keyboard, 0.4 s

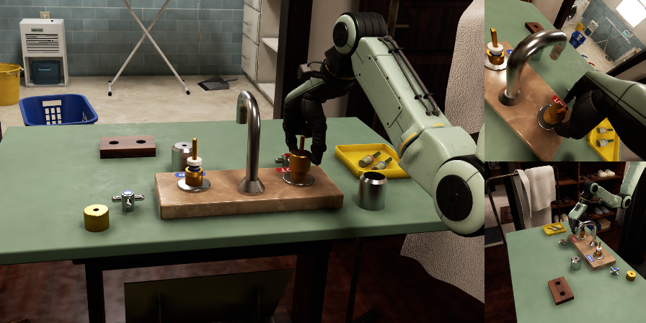R 136 391 1001, 4 100 -8, -44 9 89, 32, tips 15 21 148, 19 92 150, 8 52 89, -13 48 80. Base. Camera 1278, 2 39 92, 100 -4 0

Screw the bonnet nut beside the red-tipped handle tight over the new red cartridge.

> a5 r3 s16 i4 q13 j2 x4 thumb 3 5 0 index -1 -4 0
